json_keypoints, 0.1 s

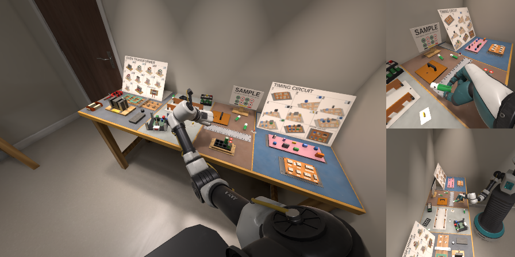R 577 -416 106, 51 -34 -79, -52 -85 3, 6, tips 16 31 125, 16 59 126, 7 44 63, -10 42 56, -22 41 51. Base. Head -30 38. Camera 108 -46 566, 63 -39 -67, -50 -87 4
{"arm": {"points": [515.5, -375.0, 200.7, 584.1, -404.9, 106.0, 570.5, -427.1, 106.7], "thumb": [16.0, 30.6, 124.6], "index": [16.0, 59.1, 125.9], "middle": [6.7, 44.3, 63.5], "ring": [-10.5, 42.3, 56.2], "little": [-21.8, 41.4, 51.3]}, "base": [0.0, 0.0, 0.000], "head": [-0.523, 0.664]}

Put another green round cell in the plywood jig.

{"arm": {"points": [510.5, -376.8, 209.1, 568.9, -407.6, 108.4, 560.5, -425.5, 111.0], "thumb": [17.2, 39.6, 122.4], "index": [17.3, 50.8, 123.7], "middle": [6.6, 44.3, 63.9], "ring": [-10.7, 42.6, 56.0], "little": [-21.4, 41.4, 51.4]}, "head": [-0.522, 0.664]}
